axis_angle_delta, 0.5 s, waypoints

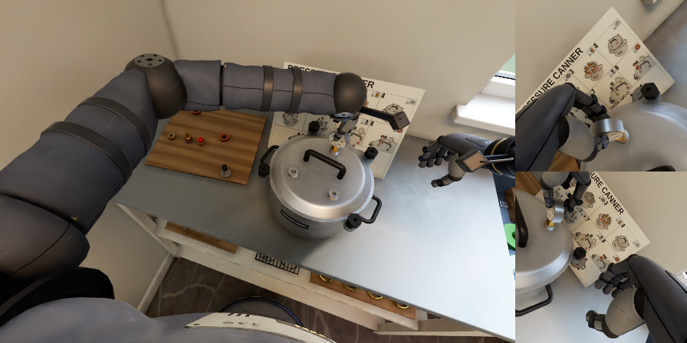R 482 -301 277, 0 0 -100, 96 27 0, 34, tips 16 22 124, 21 71 125, 4 72 125, -13 72 121, -28 74 109. L 581 -114 250, 1 0 -100, -94 33 -1, 13, tips 8 -33 123, 23 -59 124, 6 -62 125, -10 -43 56, -22 -41 51. Base. Head 12 57. Camera 118 13 728, 54 11 -84, 20 -98 0

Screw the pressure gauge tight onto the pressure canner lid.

right position: 0.1 0.1 0.0; rotation: -0.64 0.77 0.03 0.1; gripper: 3.4; thumb: 0.0 0.0 0.0; index: 0.0 0.1 0.0; little: 0.0 0.0 0.0
left position: 0.2 0.4 -0.4; rotation: 0.01 0.02 -1.00 21.6; gripper: 0.0; thumb: 1.0 -3.9 -2.0; index: -0.2 1.5 -0.6; middle: -0.1 2.3 -1.2; ring: 0.0 0.0 0.0; little: 0.0 0.0 0.0
base: 0.0 0.0 0.0
